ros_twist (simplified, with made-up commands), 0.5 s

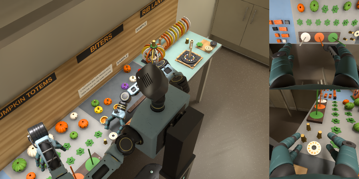R 340 46 75, -21 84 -50, 97 25 0, 69, tips 19 -43 131, 19 43 132, -19 43 131, -19 -43 131. L 338 458 339, 0 0 -100, 0 -100 0, 112, tips 19 66 131, 19 -66 131, -19 -66 131, -19 66 131. Base. Camera -371 667 1514, 43 -50 -75, -78 -63 -2

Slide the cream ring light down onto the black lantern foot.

right_twist: {linear: {x: -0.006, y: 0.022, z: -0.073}, angular: {x: 0.00, y: 0.00, z: -0.04}}
right_gripper: {position: 0.070}
right_thumb: {thumb_x: 0.000, thumb_y: 0.000, thumb_z: 0.000}
right_index: {index_x: 0.000, index_y: 0.000, index_z: 0.000}
right_middle: {middle_x: 0.000, middle_y: 0.000, middle_z: 0.000}
right_ring: {ring_x: 0.000, ring_y: 0.000, ring_z: 0.000}
left_twist: {linear: {x: 0.000, y: 0.000, z: 0.000}, angular: {x: 0.00, y: 0.00, z: 0.00}}
left_gripper: {position: 0.112}
left_thumb: {thumb_x: 0.000, thumb_y: 0.000, thumb_z: 0.000}
left_index: {index_x: 0.000, index_y: 0.000, index_z: 0.000}
left_middle: {middle_x: 0.000, middle_y: 0.000, middle_z: 0.000}
left_ring: {ring_x: 0.000, ring_y: 0.000, ring_z: 0.000}
cmd_vel: {linear: {x: 0.000, y: 0.000}, angular: {z: 0.000}}
